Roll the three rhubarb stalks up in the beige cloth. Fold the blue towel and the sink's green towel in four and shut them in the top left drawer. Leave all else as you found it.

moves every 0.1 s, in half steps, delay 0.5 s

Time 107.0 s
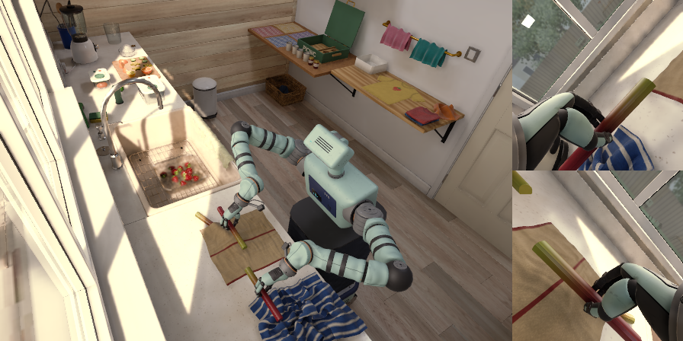C542 R488773466500600500414500450016t512524604i518552606m503553605e496714552 L519768394478597487583526549017t513478605i518448605m504448605e620725389

Re507484492 Le490476506
Re505486491 L501500503e490478506
Re507486492 Le491476504
Re506490494 Le491482507
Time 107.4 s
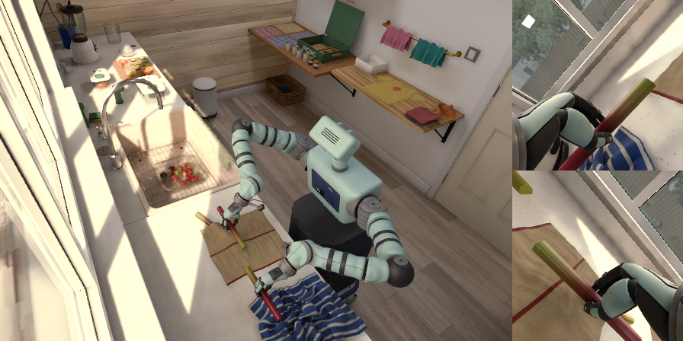C542 R489774467500600500414500450016t512524604i518552606m503553605e497710551 L519769394478597487583526549017t513478605i518448605m504448605e620720389

Re507486492 Li500506498e491480507
Re507486492 Le490478508
Re507488492 Le490480508
Rt500513497e510486492 Le490480508
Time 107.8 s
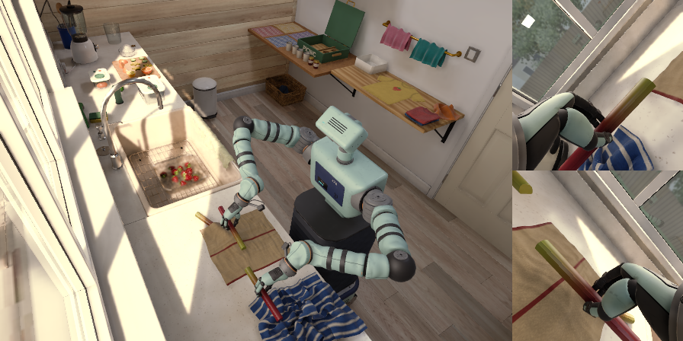C542 R489773467500600500413500450016t513524604i518553606m503553605e499706550 L519769394478597487583526549017t513478605i518448605m504448605e619715391

Re510486492 Le490480508
Re510486492 L502496504e490480508
R502496501e510488492 Le490482508
Re510488492 Le490482508
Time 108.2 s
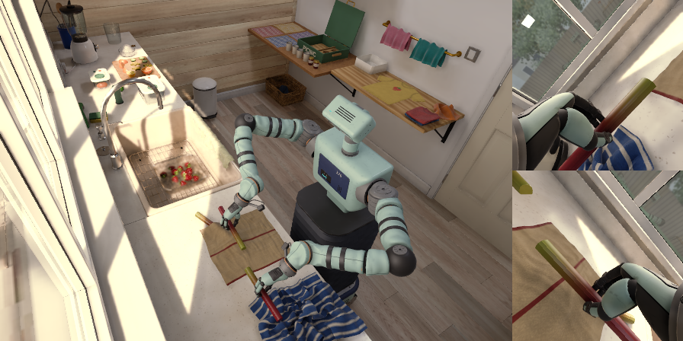C542 R489773467500600500414500450016t513524604i518553606m503553605e501702548 L519769394478597487583526549017t513478605i518448605m504448605e618710392

R502496504e509488493 Le490484508
Re509490493 Le490486508
R501496503e509490493 Le491488507
Re506492494 Le494490506
